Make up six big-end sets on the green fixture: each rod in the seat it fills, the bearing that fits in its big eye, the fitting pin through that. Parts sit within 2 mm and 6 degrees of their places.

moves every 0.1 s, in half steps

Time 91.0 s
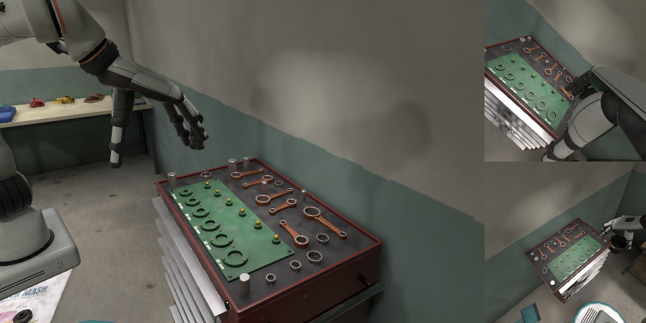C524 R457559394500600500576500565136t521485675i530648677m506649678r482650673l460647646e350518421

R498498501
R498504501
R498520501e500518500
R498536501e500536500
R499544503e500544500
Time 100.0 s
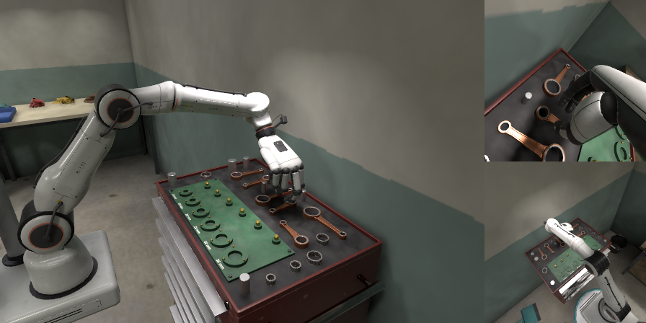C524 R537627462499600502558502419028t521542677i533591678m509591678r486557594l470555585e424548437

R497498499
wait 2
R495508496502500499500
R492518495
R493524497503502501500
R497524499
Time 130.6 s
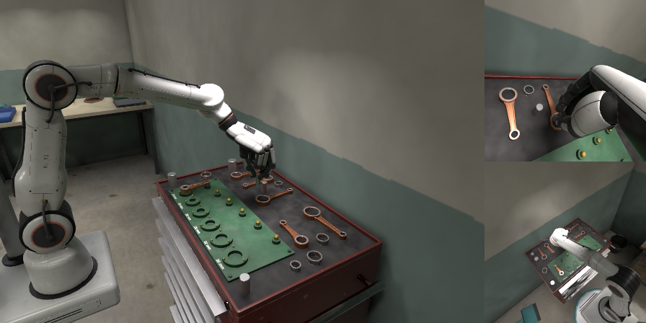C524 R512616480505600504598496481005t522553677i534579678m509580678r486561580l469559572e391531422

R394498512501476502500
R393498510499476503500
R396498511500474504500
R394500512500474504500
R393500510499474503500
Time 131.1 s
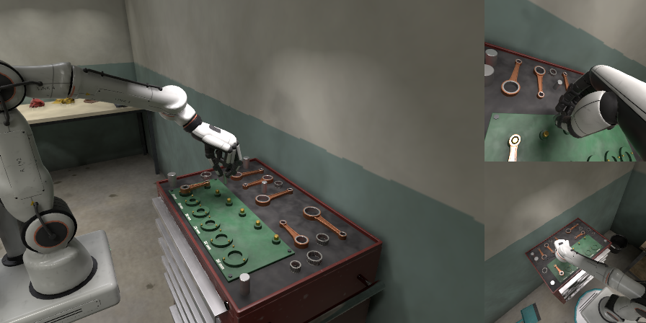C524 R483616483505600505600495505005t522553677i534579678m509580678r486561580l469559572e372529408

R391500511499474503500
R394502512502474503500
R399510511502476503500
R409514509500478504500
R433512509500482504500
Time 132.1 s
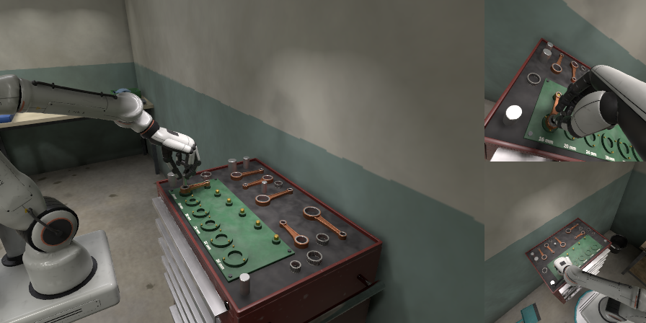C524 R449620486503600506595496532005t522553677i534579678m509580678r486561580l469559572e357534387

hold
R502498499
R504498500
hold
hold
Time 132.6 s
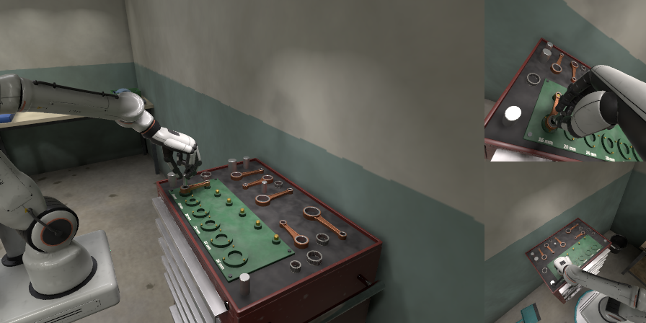C524 R450620487502600506595496532005t522553677i534579678m509580678r486561580l469559572e357533388

hold
R500502500
R499506498
R501508497498500501500
R501508497
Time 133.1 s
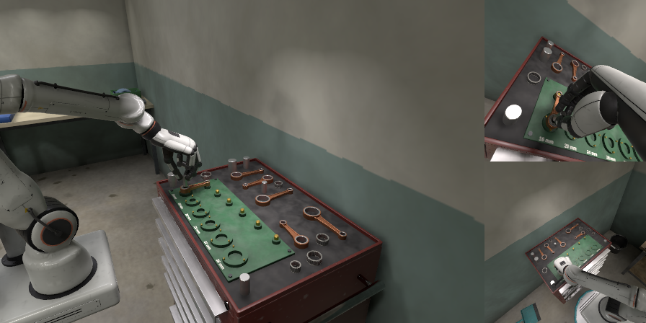C524 R450621486502600505595497532005t522553677i534579678m509580678r486561580l469559572e358533388

R500510500
R500512500t500510497
R501512497
R501512497
R499510498
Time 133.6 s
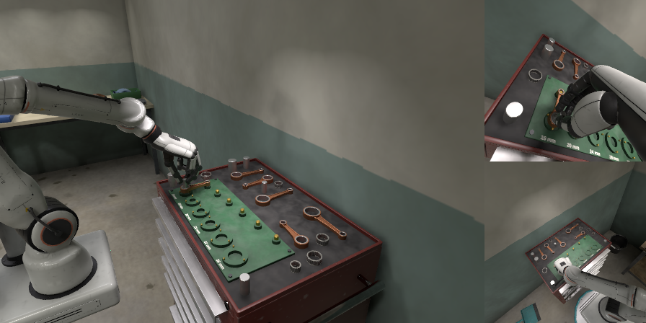C524 R450625486502600505595497532005t522553677i534579678m509580678r486561580l469559572e358533389

R500508500
R502510499
R502510499
R499508498
R499508498
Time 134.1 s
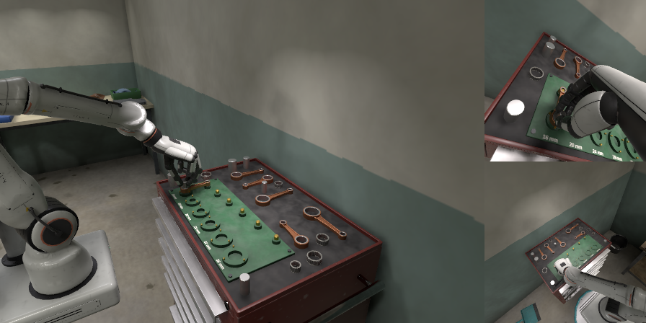C524 R450627486502600505595497532005t522553677i534579678m509580678r486561580l469559572e359533390

hold
hold
hold
R502500499t500505498i500498499m500497498
Rt500501500i500499500m500499500
Rt500499500i500501500m500501500
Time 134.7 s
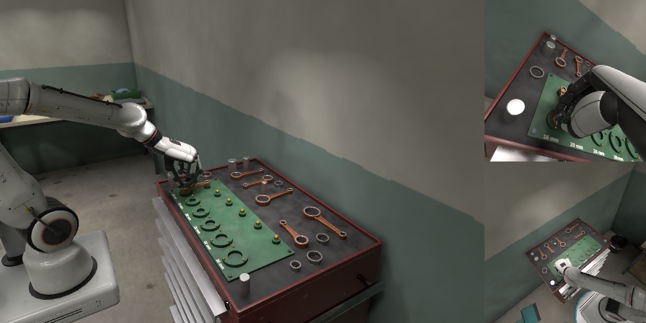C524 R450628486502600505595497532007t521552677i534580678m509581678r486561580l469559572e359532390

Rt500499500i500502500m500502500
Rt500498500i500503500m500502500
Rt500498500i500503500m500503500
Rt500495500i500505500m500505500r500497504l500498504
Rm500504500r500496505
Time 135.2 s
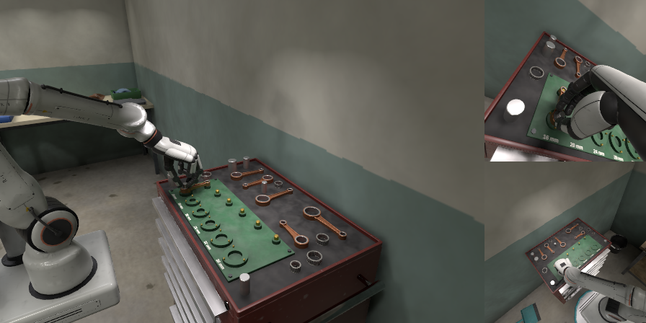C524 R450628486502600505595497532015t521549677i534584678m509585678r486560581l469558573e359532390

Rm500502500r500497509l501497505
Rr500499507l501499507
R501492497r500500506l501499505
R504480495r500500503l501500505
R521472485t500496500i500504500m500504500r500500503
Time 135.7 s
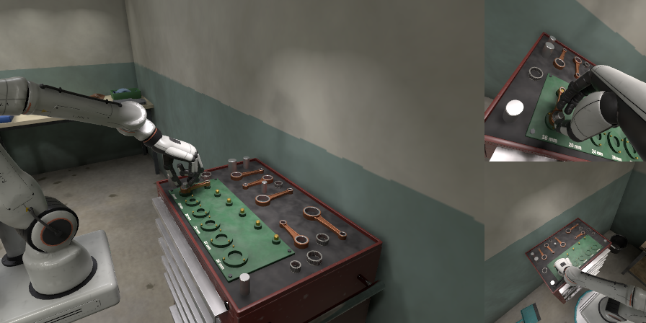C524 R450626486502600505595496532020t521546677i534587678m509587678r486557591l470555582e359533390

R548470468500498500500
R572476453498496501500l500500501
R583488444r500500501
R590496440498498501500
R589500438
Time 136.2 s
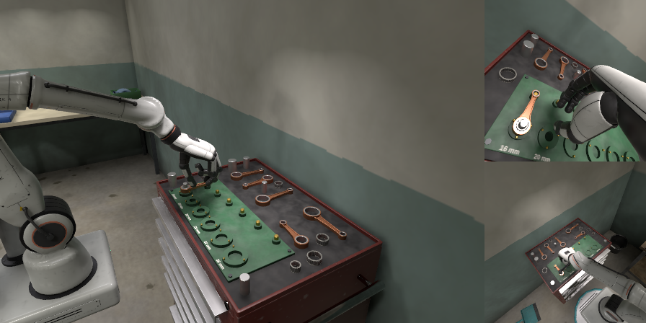C524 R469621474500600504594499535027t521542677i534591678m509591678r486557594l470555584e357531399

R590500437497498499500
R590500437
R590500437499498498500
R590500437496496498500
R590500437496496498500
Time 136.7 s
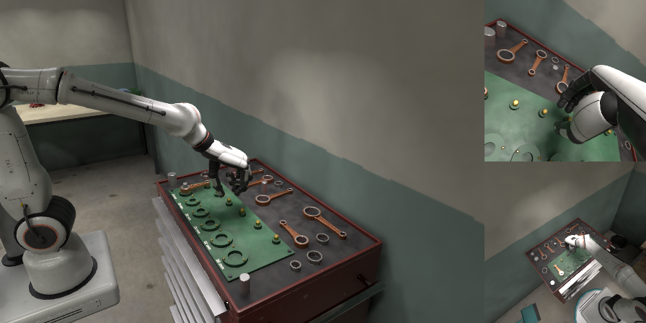C524 R494621457499600503593500538027t521542677i534591678m509591678r486557594l470555584e371529410

R587500439
R587500439497498499500
R589498438
R590502440497498499500
R586508442499496498500
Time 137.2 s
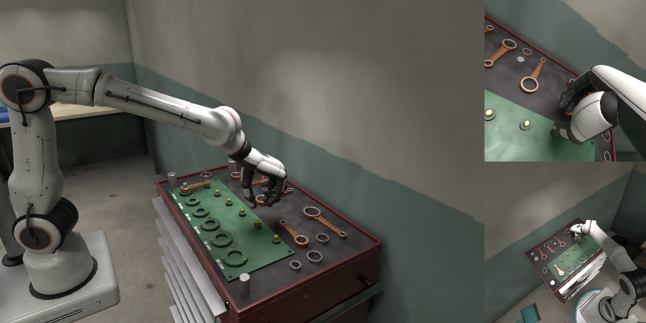C524 R518621441497600501591502540027t521542677i534591678m509591678r486557594l470555584e392530412

R587520439499496498500
R582532442497498499500
R566536454
R543532471498500497500
R519518486
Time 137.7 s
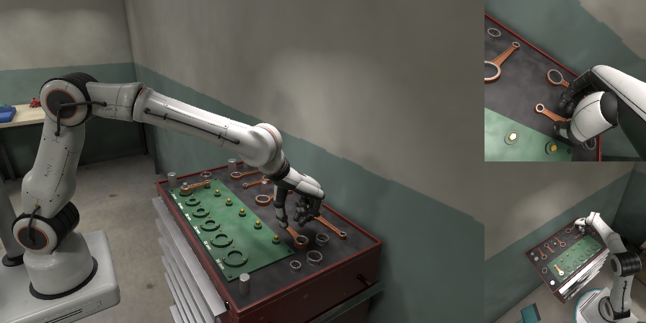C524 R539629427497600500590503543027t521542677i534591678m509591678r486557594l470555584e413537410

R504506495
R498498501
hold
hold
hold
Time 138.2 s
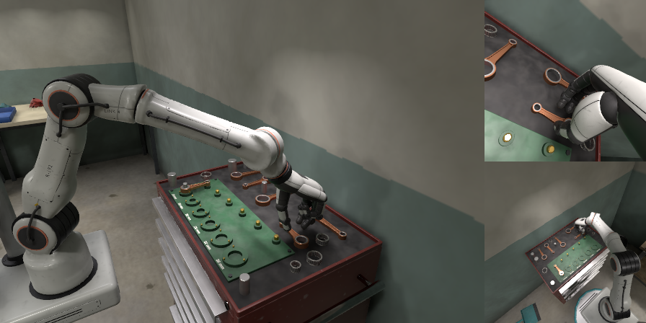C524 R539630426498600500590502543027t521542677i534591678m509591678r486557594l470555584e414537410

hold
R494498501
hold
R496498500
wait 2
R497506499
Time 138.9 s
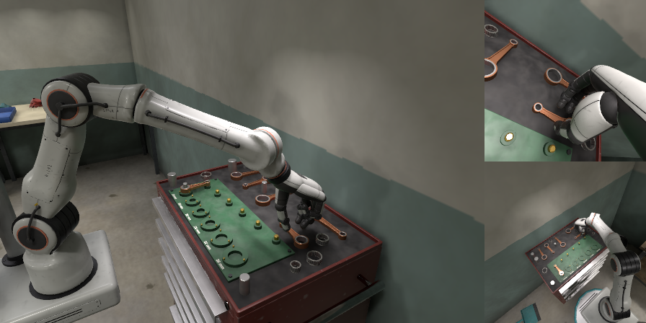C524 R539630427498600500590502543027t521542677i534591678m509591678r486557594l470555584e413537410

R497516499
R497524499
R497524499
R497520499
R497514499
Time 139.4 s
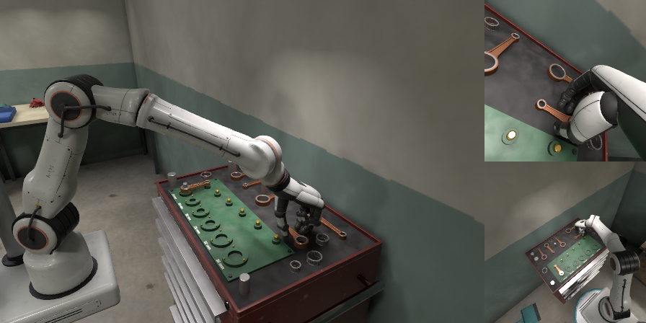C524 R539636427498600500590502543027t521542677i534591678m509591678r486557594l470555584e415538410

hold
R497502499
Ri500501500
Rt500505500i500497500m499497500
Rt500507500i500495500m500495500
Rm500495500
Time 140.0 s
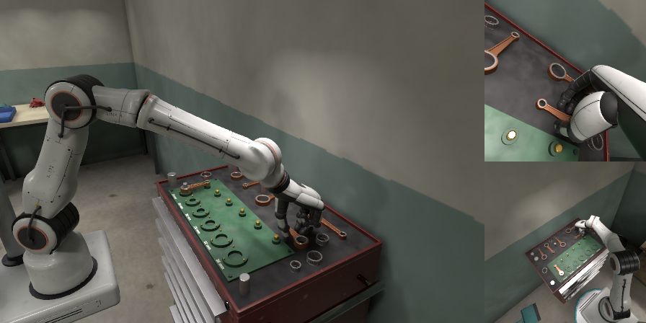C524 R539637427498600500590502543021t521546677i534589678m509588678r486557594l470555584e415538410

Rt500506500i500494500m500495500
Rt500501499i500495500m500494500
Ri500495500m500499499
Rt501510497i499497499m500496498
R497502499501500502500t502526493i498492497m499491496r500500497l500501497
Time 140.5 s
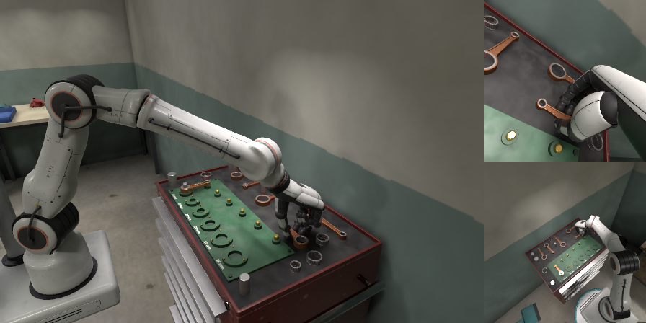C524 R539637427498600500590502543015t521548677i534583678m509584678r486557594l470555584e415538410

Rt504538486i497485494m499485493r500500496l501501496
Rt504539483i496482492m499482491r500500496
Ri496481492m499481491r500500496l501501496
Rt504538484r500500496
Rr500501496l500501497
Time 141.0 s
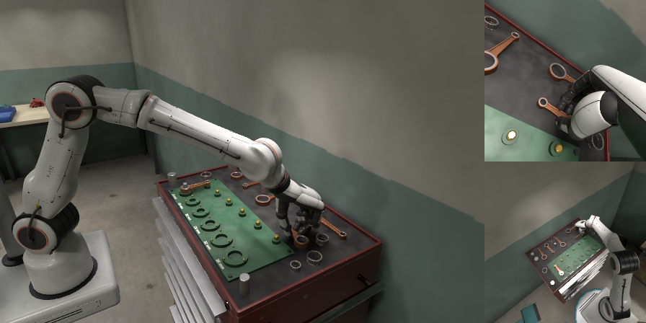C524 R539637427498600500590502543011t522551676i533583678m510584678r486557587l470557578e415538410

Rr500501496l500501497
hold
R497496499r499501496l500501497
R494474501
R487448506500506500500r500501497l500501497
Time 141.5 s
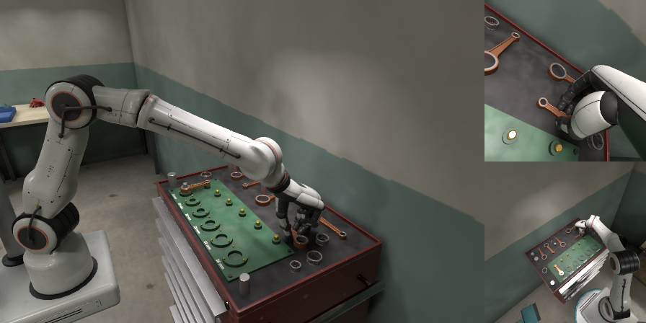C524 R539635427497600500590502543011t521551677i533583678m510584678r486559582l469559574e414538410

R468430520499518498500
R447434535500530500500r500502498
R439458545500536500500
R439484545498536501500
R438498544498536501500
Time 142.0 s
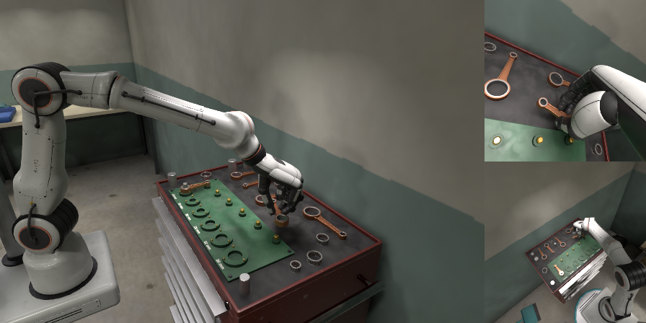C524 R526623436498600501599502517011t521551677i533583678m510584678r486560579l469559572e396531413

R439498542498536501500
R438498544498534501500
R436498545498536501500
R431498548499540503500
R427498550499542503500
